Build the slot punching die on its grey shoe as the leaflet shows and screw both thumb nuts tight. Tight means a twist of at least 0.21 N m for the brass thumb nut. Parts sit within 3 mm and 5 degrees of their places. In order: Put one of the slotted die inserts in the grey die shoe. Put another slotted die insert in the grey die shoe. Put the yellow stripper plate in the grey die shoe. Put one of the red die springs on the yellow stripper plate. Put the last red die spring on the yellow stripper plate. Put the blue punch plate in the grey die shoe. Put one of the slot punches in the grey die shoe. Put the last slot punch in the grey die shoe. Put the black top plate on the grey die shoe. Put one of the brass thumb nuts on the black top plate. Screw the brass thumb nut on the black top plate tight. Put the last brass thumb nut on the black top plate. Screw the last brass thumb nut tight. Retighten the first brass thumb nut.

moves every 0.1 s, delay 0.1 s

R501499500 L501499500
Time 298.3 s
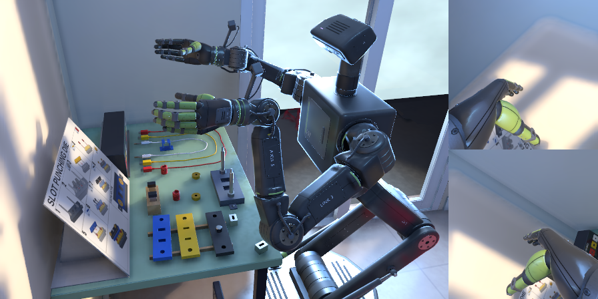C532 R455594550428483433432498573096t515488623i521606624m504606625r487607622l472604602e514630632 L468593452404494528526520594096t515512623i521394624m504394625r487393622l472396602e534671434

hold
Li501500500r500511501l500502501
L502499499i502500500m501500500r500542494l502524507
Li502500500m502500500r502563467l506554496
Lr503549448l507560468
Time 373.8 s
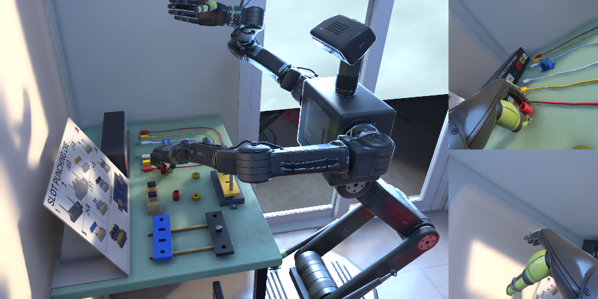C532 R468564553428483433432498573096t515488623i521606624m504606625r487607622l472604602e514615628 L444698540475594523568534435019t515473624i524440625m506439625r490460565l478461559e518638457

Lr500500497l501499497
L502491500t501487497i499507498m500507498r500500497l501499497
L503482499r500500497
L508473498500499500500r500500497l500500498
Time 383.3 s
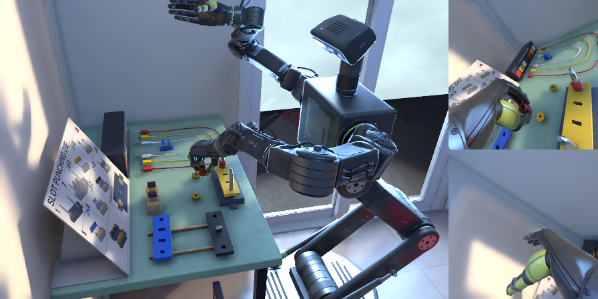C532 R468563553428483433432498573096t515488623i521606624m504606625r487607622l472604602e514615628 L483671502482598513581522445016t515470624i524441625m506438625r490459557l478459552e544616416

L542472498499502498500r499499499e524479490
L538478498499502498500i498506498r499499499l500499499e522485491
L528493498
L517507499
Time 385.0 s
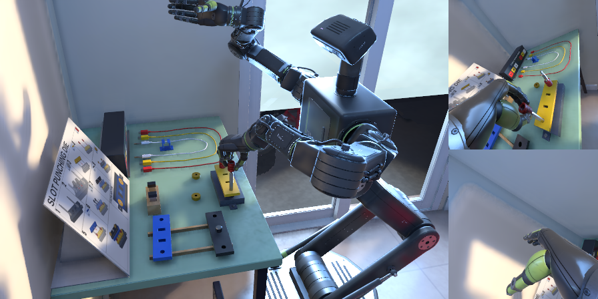C532 R468564553428483433432498573096t515488623i521606624m504606625r487607622l472604602e514615628 L503669502487598512579518441016t515470624i524441625m506438625r490458556l478458551e554611410

L501513500
L501516500
L501518500e494511500
L501520500e493512501
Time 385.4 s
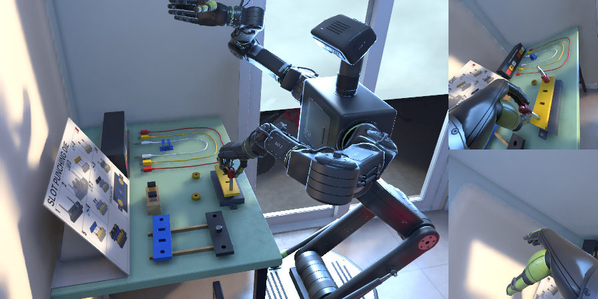C532 R468564553428483433432498573096t515488623i521606624m504606625r487607622l472604602e514615628 L503676502487598512579518441016t515470624i524441625m506438625r490458556l478458551e552615410

L501520500e493514501
L502517500e495514499
L502514500500499501500e496512499
L501509499
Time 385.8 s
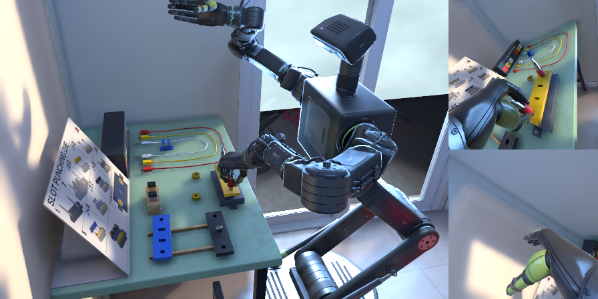C532 R468564553428483433432498573096t515488623i521606624m504606625r487607622l472604602e514614628 L503684502486598512579518441016t515470624i524441625m506438625r490458556l478458551e549621410

L501506500
hold
hold
L501499499
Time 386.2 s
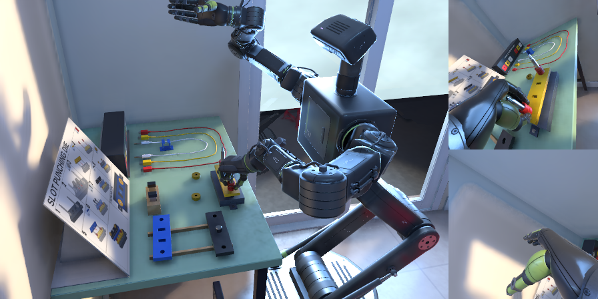C532 R468564553428483433432498573096t515488623i521606624m504606625r487607622l472604602e514614628 L503686502486598512579518442016t515470624i524441625m506438625r490458556l478458551e548624410

hold
L501499500t500491498i499504499m500504498r500499500
L501498500t500497499i500502499m500501499
L501497500t500501500i500499500m500499500r500501500
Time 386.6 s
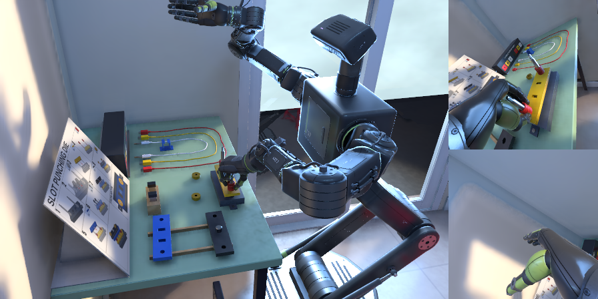C532 R468564553428483433432498573096t515488623i521606624m504606625r487607622l472604602e514614628 L503687502486598512579518442016t514471624i524441626m506438625r490457556l478458551e548624410

L501495500t500503500i500497500m500497500r500501500
L501493499t500505500i500495500m500495500
L498482497500499499500t501516500i500481500m500484500r500501504l500502504
L493474493501497500500t501525500i500474500m500474500l500501503
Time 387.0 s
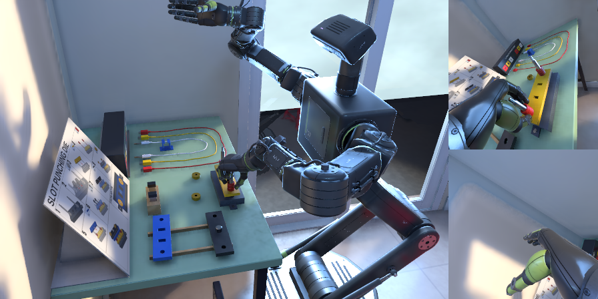C532 R468564553428483433432498573096t515488623i521606624m504606625r487607622l472604602e514614628 L503684501486598512580518442026t514475624i524436625m506433625r490458556l478458551e549623410

L480480480502490505500t500520500i500476500r500501507l501502506
L466493467503483509500l501500503e513512488
L458502460503479509500r500500504l500500503e509518489
L457506459502478508500r500500502l500500502e504517493
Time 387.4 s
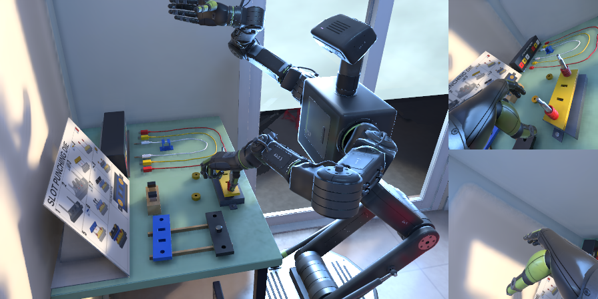C532 R468563553428483433432498573096t515488623i521606624m504606625r487607622l472604602e514614628 L492678491476596512587527458074t515498625i524409626m506409625r490460564l478460557e554621407

L455506459501478505500r500500502e499515497
L456505461501479501500e494508502
L455505461500479492500l501500501e486495510
L455505462500480484500e478485519
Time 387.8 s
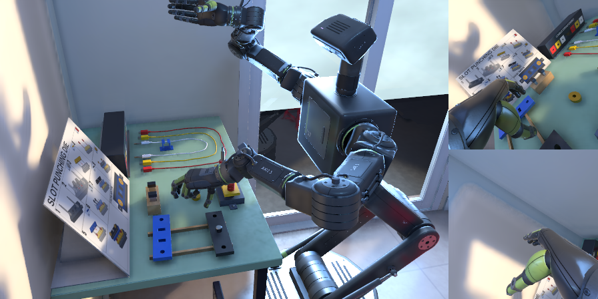C532 R468563553428483433432498573096t515488623i521606624m504606625r487607622l472604602e514614628 L472681473470595505595530488075t514498624i524409626m506409625r490460566l478460559e554627405

L456506465499482479500
L462509470499484480500
L476514480500489487500
L489519489500494495500
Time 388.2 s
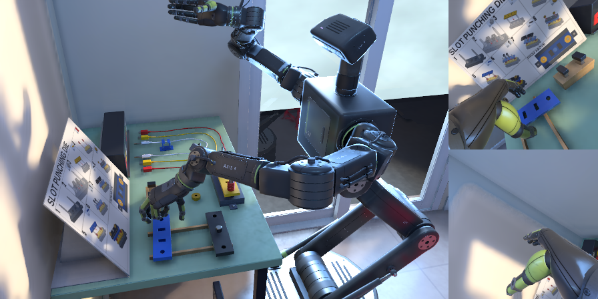C532 R467564553428483433432498573096t515488623i521606624m504606625r487607622l472604602e514614628 L455685458498600501599502513075t514498624i524409626m506409625r490460566l479460559e543622415

L497514495
L499507498499499501500
hold
hold
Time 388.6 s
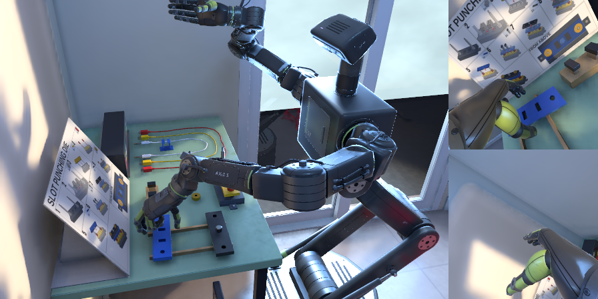C532 R468563553428483433432498573096t515488623i521606624m504606625r487607622l472604602e514614628 L453690456500600500599500517075t514498624i524409626m506409625r490460566l479460559e540625417

L501500500
hold
hold
hold
L501505500t501496500i500504500m500505501
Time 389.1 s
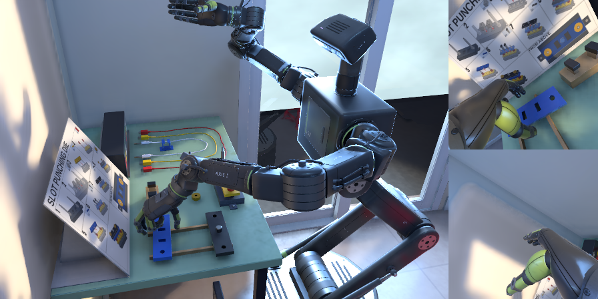C532 R468564553428483433432498573096t515488623i521606624m504606625r487607622l472604602e514614628 L453690456500600500599500517075t514498624i524409626m506409625r490460566l479460559e540625417

L502512500
L502514500t500496500i500504500m500505500
L501511500t500496500i500504500m501505500e498502502
L501508500t500496500i500504500m501505500
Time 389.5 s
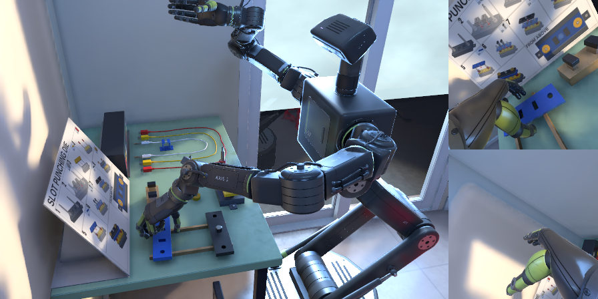C532 R468564553428483433432498573096t515488623i521606624m504606625r487607622l472604602e514614628 L454695456500600500599500517067t515495624i524413626m506414626r490460566l479460559e539628417

L501504500t500496500i500504500m500505500
L501502500t500496500i500504500m500505500
L501501500t500496500i500505500m500505500
Lt500496500i500505500m500505500
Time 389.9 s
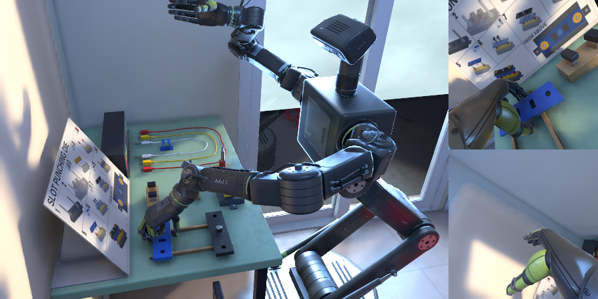C532 R468564553428483433432498573096t515488623i521606624m504606625r487607622l472604602e514614628 L454697456500600500599500517056t515490624i524418626m506420625r490460566l479460559e539628417

Lt500496500i500505500m500505500
L501499500t500496500i500505500m500500499
Lt500496500i500501500
Lt500493499i499504499m500505499
